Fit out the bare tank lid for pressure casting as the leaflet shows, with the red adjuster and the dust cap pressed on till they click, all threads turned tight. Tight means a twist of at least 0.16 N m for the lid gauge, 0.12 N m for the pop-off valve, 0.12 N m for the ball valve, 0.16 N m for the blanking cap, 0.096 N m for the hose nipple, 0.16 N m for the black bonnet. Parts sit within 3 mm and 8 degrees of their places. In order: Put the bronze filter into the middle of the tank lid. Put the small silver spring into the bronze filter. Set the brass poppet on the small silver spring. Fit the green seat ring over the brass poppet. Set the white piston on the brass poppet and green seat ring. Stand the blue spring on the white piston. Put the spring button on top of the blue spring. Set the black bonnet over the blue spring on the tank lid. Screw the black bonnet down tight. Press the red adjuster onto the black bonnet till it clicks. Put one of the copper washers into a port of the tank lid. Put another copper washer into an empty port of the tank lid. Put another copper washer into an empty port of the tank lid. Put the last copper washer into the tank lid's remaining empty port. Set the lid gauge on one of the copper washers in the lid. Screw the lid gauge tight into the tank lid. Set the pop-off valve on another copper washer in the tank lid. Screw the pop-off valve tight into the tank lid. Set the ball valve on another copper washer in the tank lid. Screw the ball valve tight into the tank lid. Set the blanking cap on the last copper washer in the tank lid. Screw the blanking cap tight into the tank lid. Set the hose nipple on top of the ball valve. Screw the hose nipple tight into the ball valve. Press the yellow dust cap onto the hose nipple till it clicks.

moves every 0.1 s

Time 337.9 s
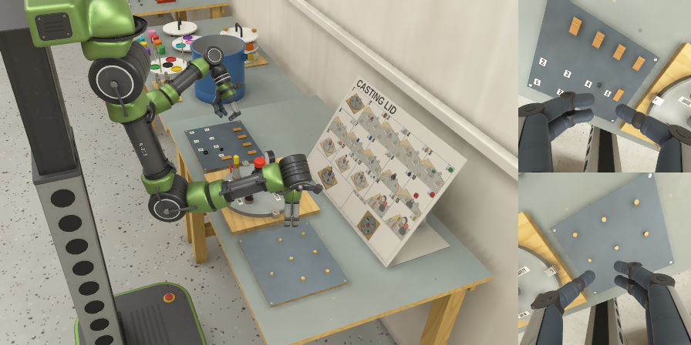C538 R526760527500600500501500400027t500478645i512521646m488521647e442727508 L471760667500600500569500428026t500522629i512479631m488479631e397727623

hold
hold
hold
hold
hold
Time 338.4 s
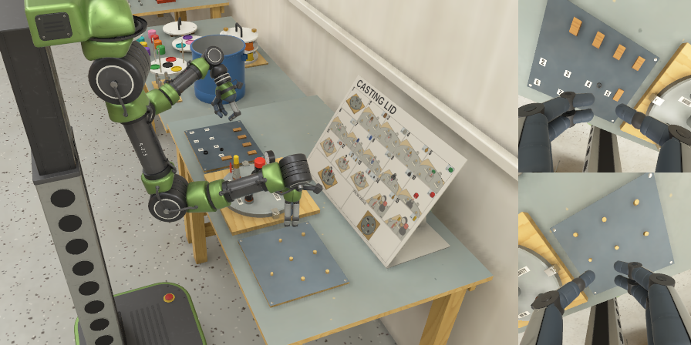C538 R526760527500600500501500400027t500478645i512521646m488521647e442727508 L471760667500600500569500428026t500522629i512479631m488479631e397727623

hold
hold
hold
hold
hold
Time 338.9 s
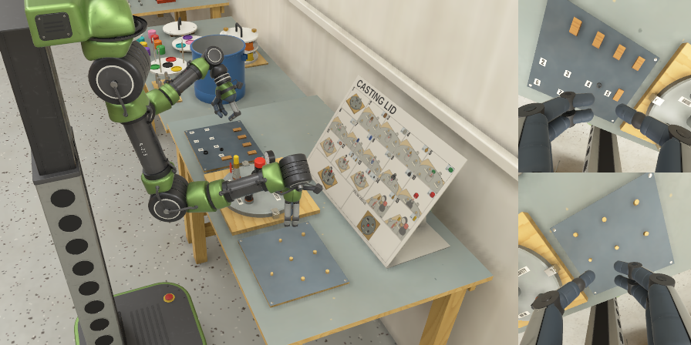C538 R526760527500600500501500400027t500478645i512521646m488521647e442727508 L471760667500600500569500428026t500522629i512479631m488479631e397727623

done
